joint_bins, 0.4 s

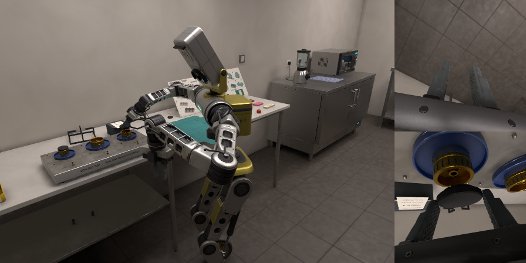R joints 76 72 -80 121 -138 78 -102, 494 -362 146, 62 -30 -72, 43 90 -1, 64. L joints 57 72 -43 127 92 -108 102, 331 301 162, 0 0 -100, -77 63 0, 30. Torso joints 432. Base. Camera 347 1214 702, -17 -91 -37, -98 19 -3

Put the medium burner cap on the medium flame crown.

118 128 123 125 117 118 134 126 128 128 128 128 128 128 128 69 128 128 128 128
